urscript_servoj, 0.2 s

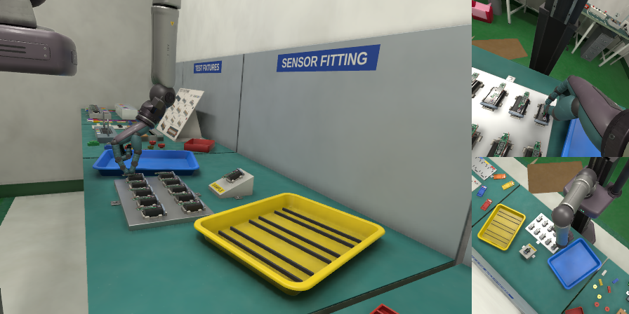R joints -15 69 5 110 -3 37 -148, 276 61 850, 5 -25 -97, -99 11 -8, 0, tips 15 40 124, 17 54 125, 7 44 66, -10 42 58, -21 41 53. Torso joints 863. Base. Camera 161 -777 1096, 46 86 -23, 89 -46 7
servoj([-0.2631, 1.1991, 0.0804, 1.9112, -0.0480, 0.6389, -2.5815])
rq_move(255)
set_thumb([0.015, 0.040, 0.124])
set_index([0.017, 0.054, 0.125])
set_middle([0.007, 0.044, 0.066])
set_ring([-0.010, 0.042, 0.058])
set_little([-0.021, 0.041, 0.053])
set_torso([0.863])
set_base([0.000, 0.000, 0.0000])

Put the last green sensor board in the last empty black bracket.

servoj([-0.2625, 1.2042, 0.0804, 1.9073, -0.0487, 0.6359, -2.5819])
set_thumb([0.016, 0.044, 0.122])
set_index([0.018, 0.050, 0.123])
set_ring([-0.010, 0.042, 0.059])
